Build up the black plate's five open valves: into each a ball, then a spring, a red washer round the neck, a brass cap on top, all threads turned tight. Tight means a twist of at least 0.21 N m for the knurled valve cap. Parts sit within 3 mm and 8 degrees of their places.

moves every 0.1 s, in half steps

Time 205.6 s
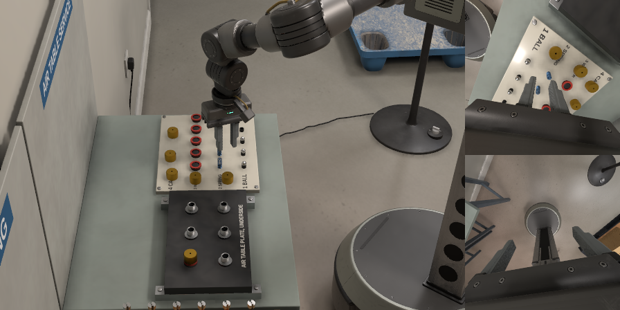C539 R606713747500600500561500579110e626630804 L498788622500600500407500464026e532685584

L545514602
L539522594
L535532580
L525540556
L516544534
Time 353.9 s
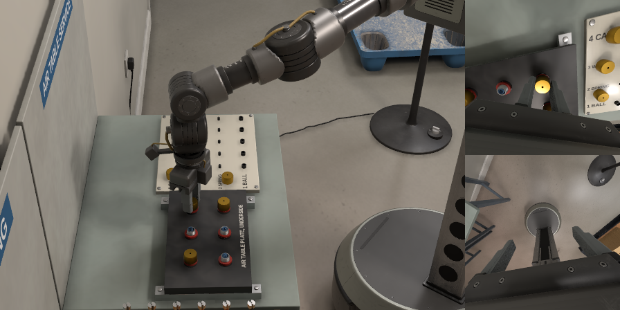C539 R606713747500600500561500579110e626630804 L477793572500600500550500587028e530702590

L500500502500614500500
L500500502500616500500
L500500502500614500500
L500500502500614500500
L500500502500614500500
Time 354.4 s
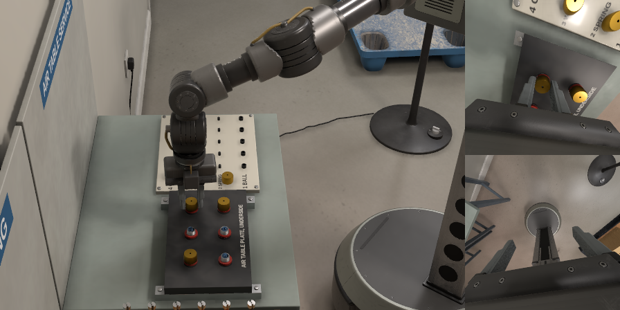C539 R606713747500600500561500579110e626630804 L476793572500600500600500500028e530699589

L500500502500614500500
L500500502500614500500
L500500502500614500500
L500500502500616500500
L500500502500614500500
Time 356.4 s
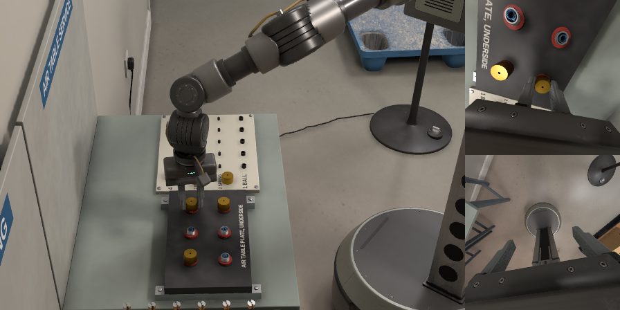C539 R606713747500600500561500579110e626630804 L476793572500600500402500481028e529692588

L500498500500422500500
L502500500500398500500
L502500502500386500500
L500500500500386500500
L500500500500386500500
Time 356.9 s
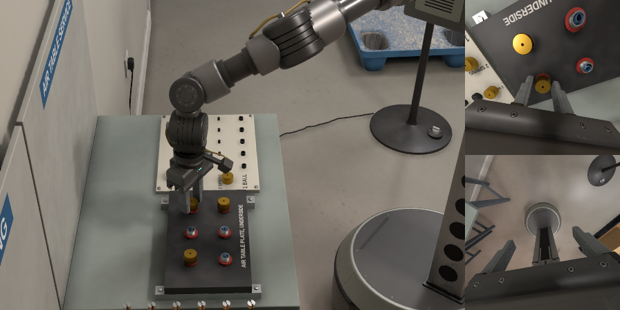C539 R606713747500600500561500579110e626630804 L476793572500600500452500412036e530694588

L500500500500384500500
L500500500500384500500
L502500500500386500500
L502500500500386500500
L500498500500386500500
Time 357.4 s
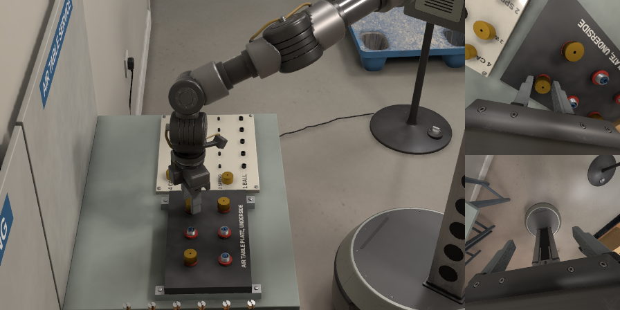C539 R606713747500600500561500579110e626630804 L476793572500600500553500415036e530697589

L500500502500388500500
L500500500500384500500e502504500
L500500500500386500500
L502498500500386500500
L502498500500386500500
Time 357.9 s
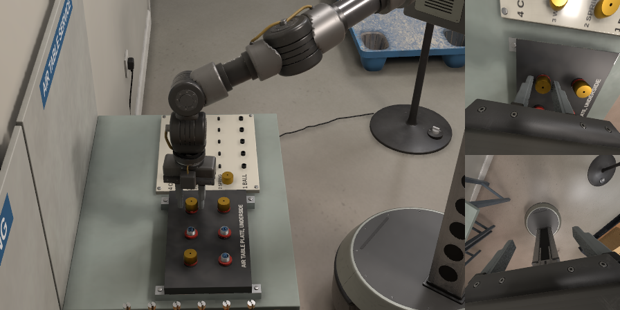C539 R606713747500600500561500579110e626630804 L476793572500600500600500502036e530699589

L500500500500386500500
L500500502500384500500
L500500502500394500500
L502498500500432500500
L502500500500474500500
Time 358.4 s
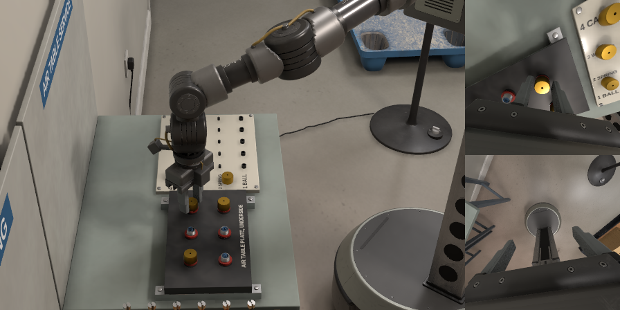C539 R606713747500600500561500579110e626630804 L476793572500600500559500580036e530701590

hold
hold
L500498500500524500485
L500498500500550500500
L500500500500580500500
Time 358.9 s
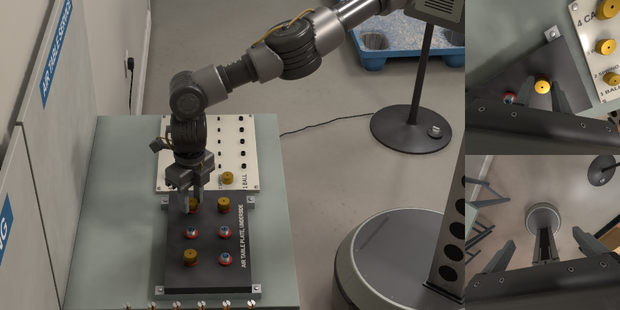C539 R606713747500600500561500579110e626630804 L476793572500600500571500571028e530701590

L500500500500602500500
L500500502500614500500
L500500500500614500492
L500500500500614500500
L500500500500614500500
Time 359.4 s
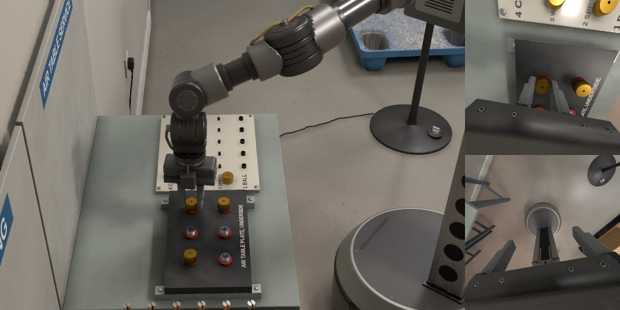C539 R606713747500600500561500579110e626630804 L476793572500600500598500479028e530699589

L500500500500614500500
L500500500500614500500
L500500500500614500500
L500500500500616500500
L500500502500614500500
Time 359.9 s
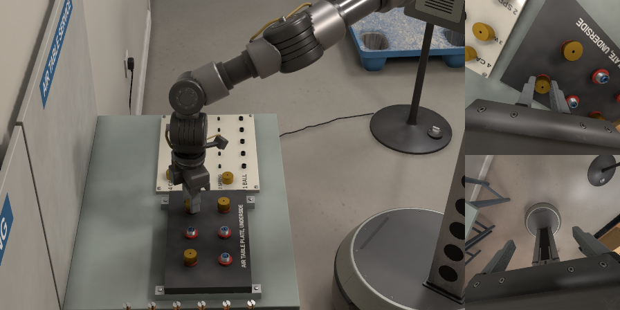C539 R606713747500600500561500579110e626630804 L476793572500600500532500405028e530697589

L500500502500616500500
L500500502500614500500
L500500502500610500500
L500500500500472500500
hold
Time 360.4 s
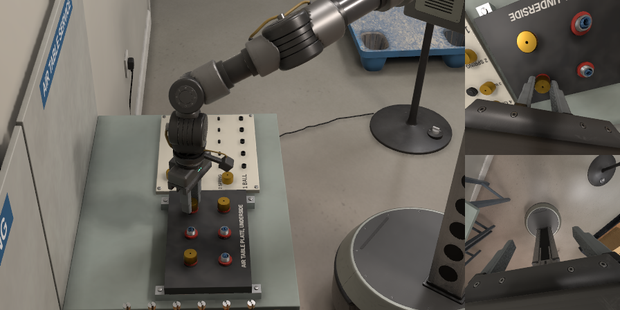C539 R606713747500600500561500579110e626630804 L476793572500600500465500406029e530695589

hold
L502498500
hold
L502498500500500500516
hold
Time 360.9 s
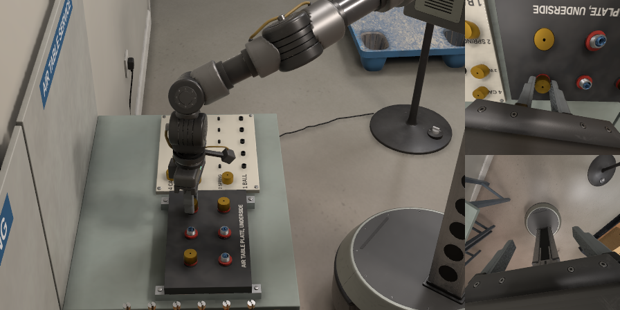C539 R606713747500600500561500579110e626630804 L476793572500600500482500402028e530696589

hold
hold
L500496502500496500500
L500484502500486500500
L498474504500470500500
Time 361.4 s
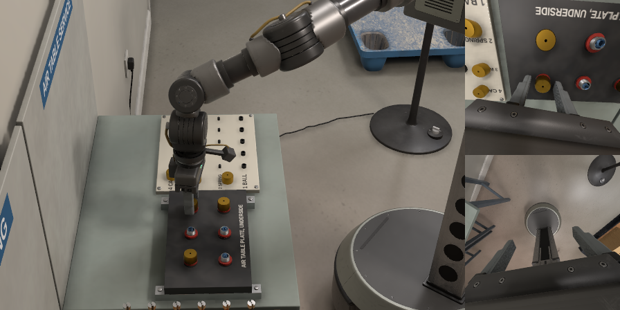C539 R606713747500600500561500579110e626630804 L476792572500600500486500401044e530695588

L496474514500440500500
L490480534500416500500
L481488556500400500500
L473494578500392500500
L469500592500390500500
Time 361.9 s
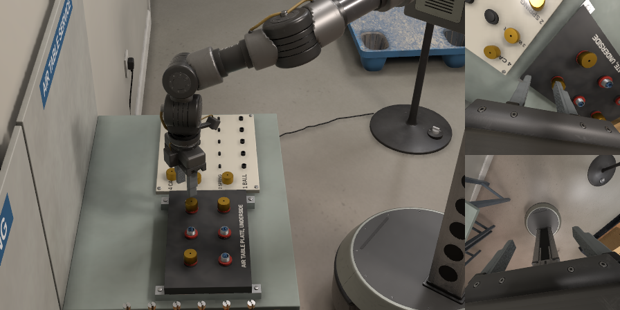C539 R606713747500600500561500579110e626630804 L473787583500600500558500419044e528694590

L467502598500390500500
L467506598500390500500
L469512588500390500500
L475526570500392500500
L486534548500404500500
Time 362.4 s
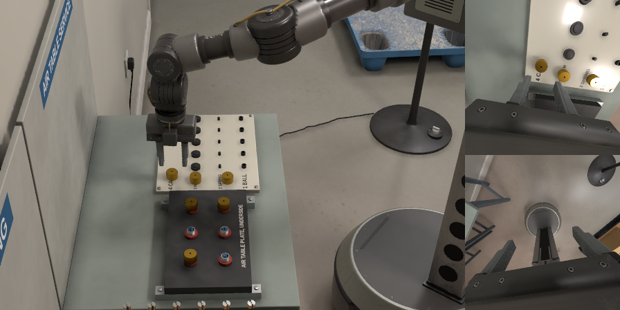C539 R606713747500600500561500579110e626630804 L464790606500600500600500505044e521701605

L492534526500432500500
L498526508500458500500
L500512500500480500500
hold
hold
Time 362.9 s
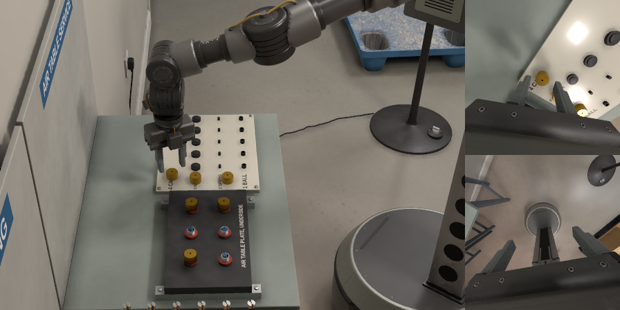C539 R606713747500600500561500579110e626630804 L463796610500600500592500540044e519705611

hold
L500516500500502500500
L502530498
L502532498
L500522498
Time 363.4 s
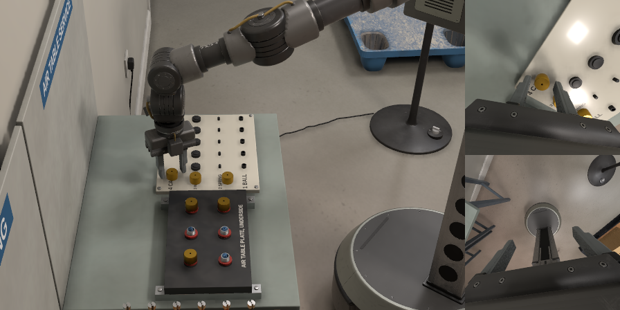C539 R606713747500600500561500579110e626630804 L463801609500600500592500539044e519708615

L500510500
hold
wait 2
L500500500
hold
L500500500500500500477
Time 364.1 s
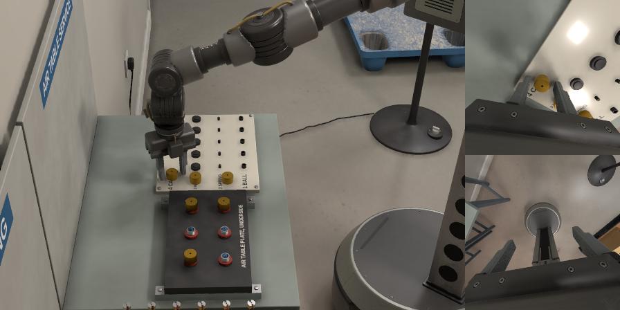C539 R606713747500600500561500579110e626630804 L463802609500600500592500539044e518709616

hold
hold
hold
hold
hold
L500492500500496500492
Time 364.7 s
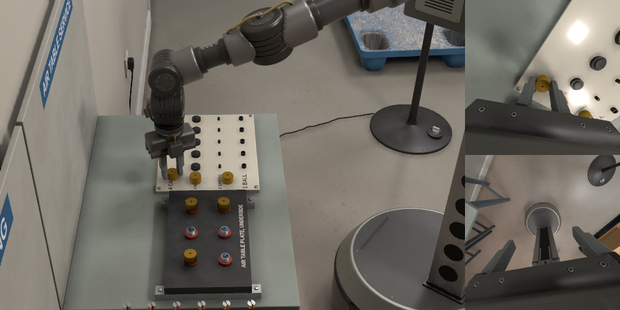C539 R606713747500600500561500579110e626630804 L463802609500600500592500539028e518709617

L500476500500488500500
L504458496500472500500
L510440488500450500500
L516438472502434500500
L526448454502424500500
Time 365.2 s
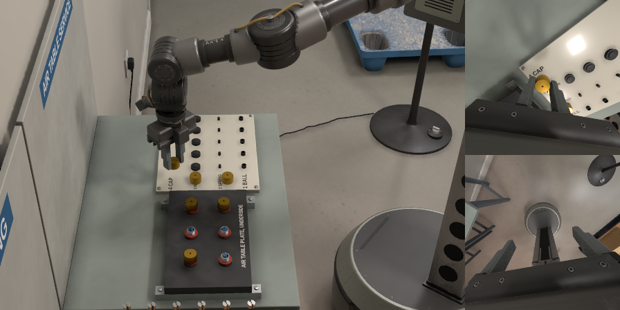C539 R606713747500600500561500579110e626630804 L465790605500600500569500573028e522704605

L537464434500420500500e537472422
L545482420500422500500
L551494409502420500500
L553498407502420500500
L551498405500418500500
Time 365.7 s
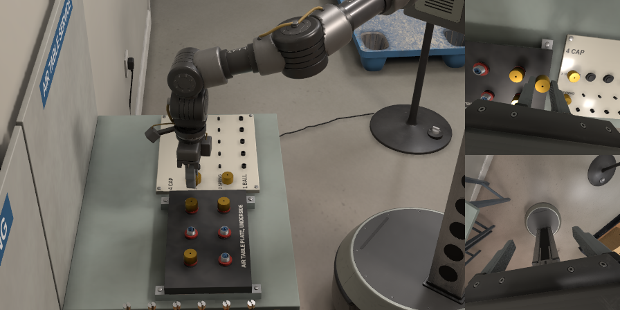C539 R606713747500600500561500579110e626630804 L478786583500600500503500600028e533697584

L551498407500418500500
L551498407500420500500
L551498409500422500500
L549500412500420500500
L541502426500424500500
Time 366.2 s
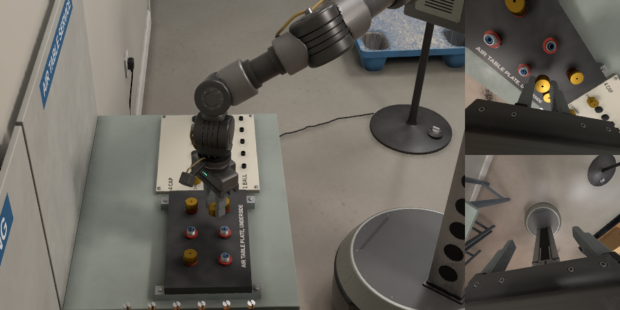C539 R606713747500600500561500579110e626630804 L491786559500600500436500577028e542684574

L533508442500436500500
L520512462500454500500
L510510480500474500500
hold
L502500498498498500500
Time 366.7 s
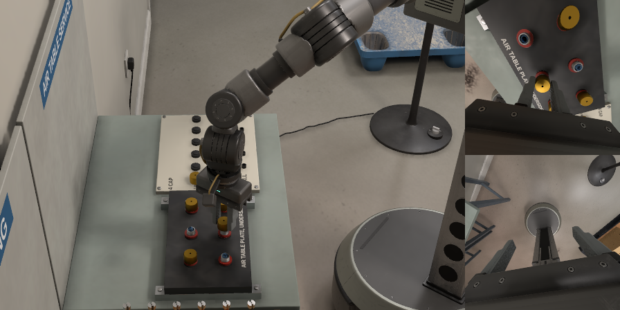C539 R606713747500600500561500579110e626630804 L495789552500600500417500555028e543682573

hold
hold
L500506502
L500512502
L502514502
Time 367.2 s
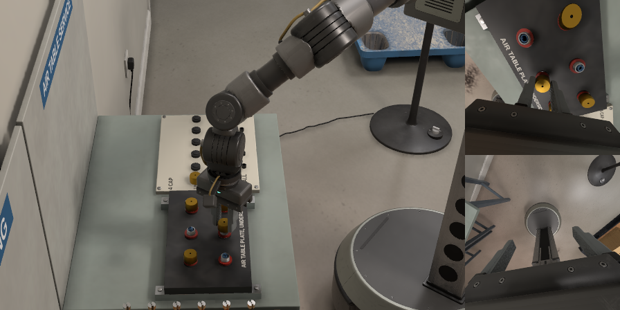C539 R606713747500600500561500579110e626630804 L495790552500600500417500555028e543683573

L502512500
L502510500
L500506500500504500500
L500502500500524500500
L500502500500548500500
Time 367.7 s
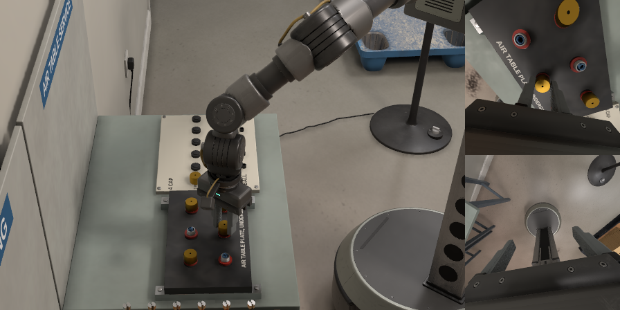C539 R606713747500600500561500579110e626630804 L495792552500600500424500564028e543685573

L500502500500578500500
L500502500500600500500
L500502500500614500500
L500502500500618500500
L500502500500616500500
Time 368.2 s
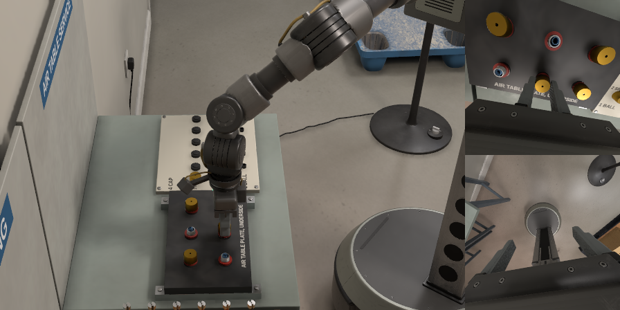C539 R606713747500600500561500579110e626630804 L495792552500600500507500600028e543684573

L500502500500616500500
L500502502500614500500
L500502502500614500500
L500502502500614500500
L500502502500616500500
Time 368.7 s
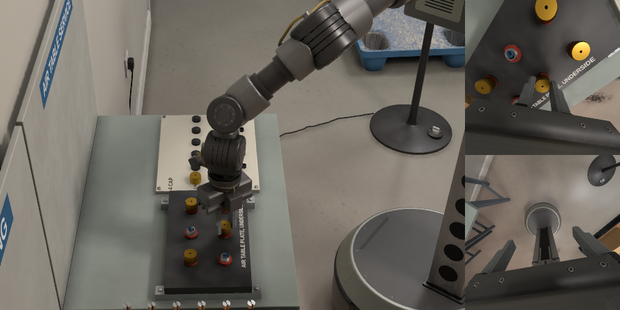C539 R606713747500600500561500579110e626630804 L495792552500600500589500545028e543684573

L500502502500616500500
L500502502500616500500
L502502502500614500500
L502502502500614500500
L502502502500614500500
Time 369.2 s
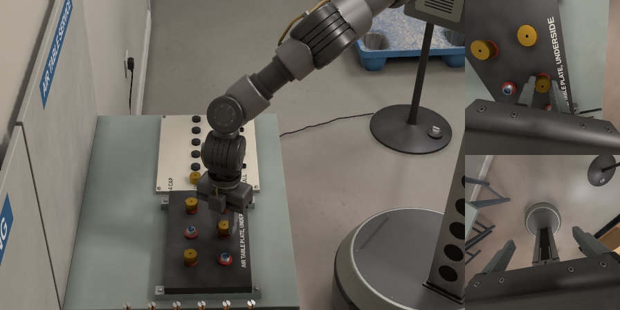C539 R606713747500600500561500579110e626630804 L495792552500600500584500445028e543684573

L502502502500616500500
L502502502500616500500
L502502502500616500500
L502502502500614500500
L502502502500614500500
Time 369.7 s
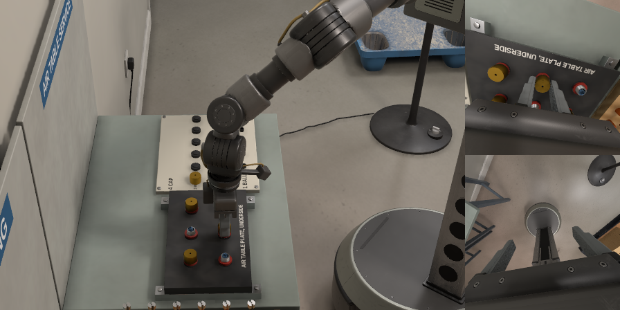C539 R606713747500600500561500579110e626630804 L495792552500600500495500400028e543684574

L502502502500614500500
L502502500500616500500
L502502500500614500500
L502502500500616500500
L502502500500616500500
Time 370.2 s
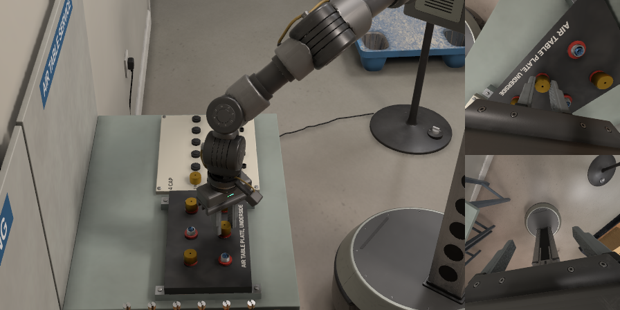C539 R606713747500600500561500579110e626630804 L495792552500600500411500455028e542684574

L502502500500608500500
L500502500500568500500
L500502500500526500500
hold
hold
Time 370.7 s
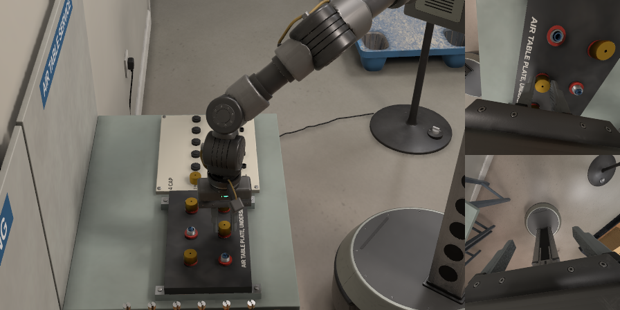C539 R606713747500600500561500579110e626630804 L495792552500600500400500494028e542685574

L500502500500476500510
L500502500500450500508
L500504500500420500500
L500500500500398500500
L500498500498386500500
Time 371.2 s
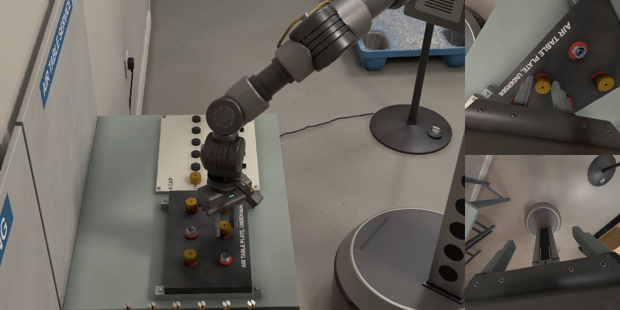C539 R606713747500600500561500579110e626630804 L495792552500600500423501436036e542685574

L500498500498384500500
L500500502500386500500
L500500500500384500500
L500500500500386500500
L502500500500386500500
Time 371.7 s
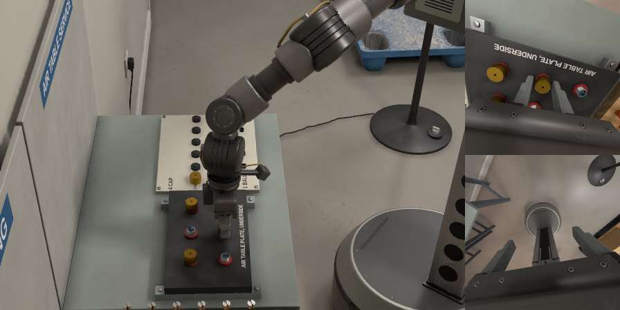C539 R606713747500600500561500579110e626630804 L495793552500600500516500401036e542685574

L502498500500384500500
L500498500500384500500
L500498500500386500500
L500500500500388500500
L500500500498386500500
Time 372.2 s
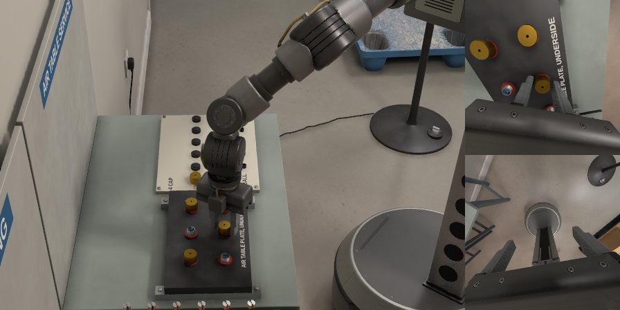C539 R606713747500600500561500579110e626630804 L495792552500600500593500464036e543685574

L500500500500384500500
L502500500500384500500
L502498500500384500500
L500498500500384500500
L500498500500386500500
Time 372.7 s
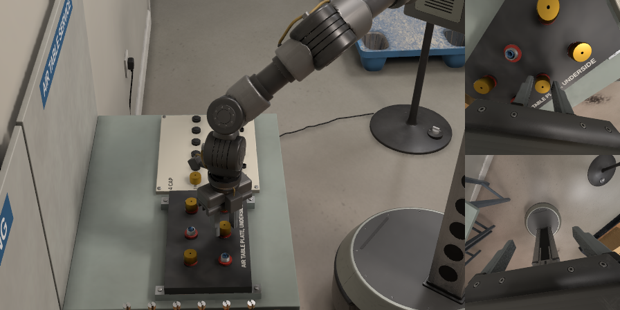C539 R606713747500600500561500579110e626630804 L495792552500600500577500564036e543684573

L500500500500386498500
L500500500500386500500
L500500502500386500500
L502500500500386500500
L500500502500386500500
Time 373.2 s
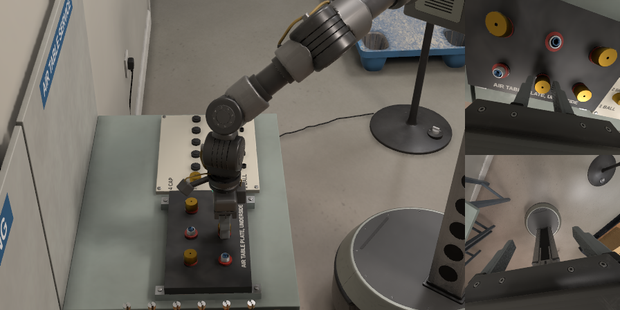C539 R606713747500600500561500579110e626630804 L495793552500600500485500599036e543685574

L502498500500384500500
L500498500500384500500
L500500500500394500500
L500500502500432500500
hold
